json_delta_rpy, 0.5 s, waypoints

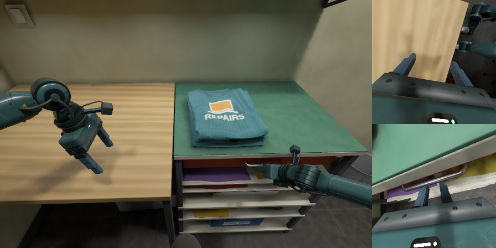R 546 -309 699, 66 16 -74, 0 -98 -21, 26. L 454 235 894, 0 -25 -97, -100 -2 0, 87. Base. Head 0 40. Camera 115 0 1296, 77 0 -64, 0 -100 0

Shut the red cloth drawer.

{"right": {"position": {"x": 5.1, "y": 0.2, "z": 2.0}, "rotation": {"roll": 0.2, "pitch": -0.3, "yaw": -0.2}}, "left": {"position": {"x": -0.2, "y": 0.2, "z": 0.0}}, "base": {"forward": 0.0, "left": 0.1, "turn_left": 0.0}, "head": {"pan": -0.1, "tilt": -0.1}}
